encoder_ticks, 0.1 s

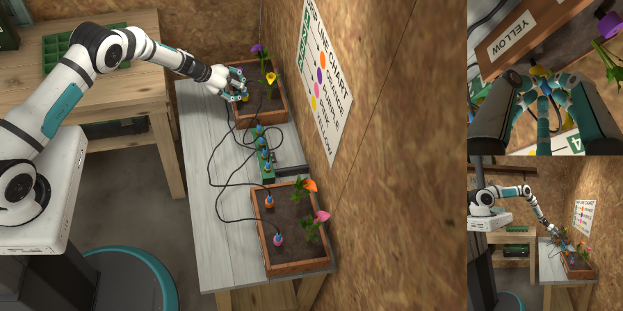R joints -58 71 70 -87 34 124, 576 567 131, 73 11 -67, 66 11 74, 21, tips 0 -21 147, 19 -6 146, 12 15 145, -12 10 144, -19 -6 146. Torso joints 871. Base. Camera 573 -483 1342, -1 54 -84, 100 0 -2
1385,2859,2849,1062,2440,3457,21,0,-21,147,19,-6,146,12,15,145,-12,10,144,-19,-6,146,871,0,0,2048

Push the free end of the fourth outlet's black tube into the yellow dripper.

1355,2803,2940,1035,2452,3522,46,0,-33,147,31,-10,146,20,27,146,-20,24,145,-31,-10,146,872,0,0,2048
